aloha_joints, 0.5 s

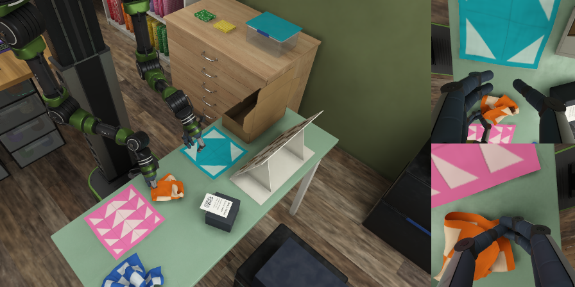R joints -24 -3 91 -27 -58 -134, 473 -91 14, -1 0 -100, -97 23 1, 0, tips 0 -1 141, 12 3 143, -12 6 144. L joints -16 -3 109 -17 -64 -158, 518 131 131, 9 1 -100, 99 9 9, 31, tips 0 25 146, 12 -24 147, -12 -23 147. Torso joints 723. Base. Camera 1191 -434 1204, -45 46 -77, 70 71 2
[-0.277, -0.044, 1.894, -0.288, -1.113, -2.750, 0.25, 0.000, 0.025, 0.146, 0.012, -0.024, 0.147, -0.012, -0.023, 0.147, -0.423, -0.058, 1.590, -0.479, -1.006, -2.338, 0.00, 0.000, -0.001, 0.141, 0.012, 0.003, 0.143, -0.012, 0.006, 0.144, 0.723, 0.000, 0.000, 0.000]

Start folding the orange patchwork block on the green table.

[-0.278, -0.045, 1.896, -0.288, -1.114, -2.750, 0.25, 0.000, 0.025, 0.146, 0.012, -0.024, 0.147, -0.012, -0.023, 0.147, -0.461, -0.103, 1.796, -0.524, -1.088, -2.370, 0.00, 0.000, 0.017, 0.129, 0.012, -0.012, 0.135, -0.012, -0.012, 0.135, 0.723, 0.000, 0.000, 0.000]
